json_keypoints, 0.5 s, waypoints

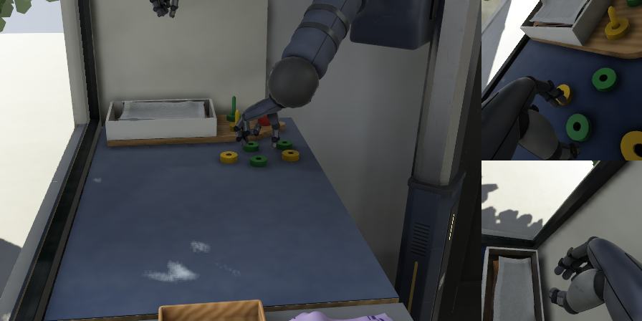R 623 195 1293, 0 0 -100, 99 13 0, 20, tips 15 29 124, 21 64 125, 4 65 125, -13 65 121, -28 66 109. L 293 234 996, 0 0 -100, -98 -21 0, 64, tips 15 -7 124, 24 -86 125, 7 -86 125, -10 -41 66, -21 -39 59. Base. Camera -416 1414 1544, 50 -77 -40, -84 -55 1
{"right": {"points": [622.2, 195.6, 1413.3, 602.9, 193.0, 1293.2, 642.7, 198.0, 1293.4], "thumb": [14.9, 29.3, 124.4], "index": [20.9, 64.0, 125.1], "middle": [3.9, 64.7, 125.0], "ring": [-12.9, 64.6, 121.4], "little": [-27.5, 66.4, 108.9]}, "left": {"points": [292.8, 234.1, 1116.4, 252.0, 225.1, 996.3, 334.0, 242.8, 996.4], "thumb": [14.9, -7.3, 124.3], "index": [23.7, -86.1, 125.3], "middle": [6.6, -86.3, 125.2], "ring": [-9.9, -40.6, 66.3], "little": [-21.3, -39.4, 59.2]}, "base": [0.0, 0.0, 0.000]}

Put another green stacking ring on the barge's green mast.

{"right": {"points": [622.3, 195.5, 1413.2, 603.1, 192.9, 1293.1, 642.7, 197.9, 1293.3], "thumb": [15.0, 29.0, 124.4], "index": [21.0, 64.3, 124.9], "middle": [3.9, 64.6, 125.1], "ring": [-13.0, 64.7, 121.4], "little": [-27.5, 66.5, 108.9]}, "left": {"points": [292.0, 235.1, 1071.3, 251.0, 226.2, 951.4, 333.0, 243.9, 951.3], "thumb": [15.0, -7.0, 124.3], "index": [23.7, -86.3, 125.3], "middle": [6.5, -86.4, 125.2], "ring": [-9.9, -40.7, 66.5], "little": [-21.0, -39.4, 59.2]}}
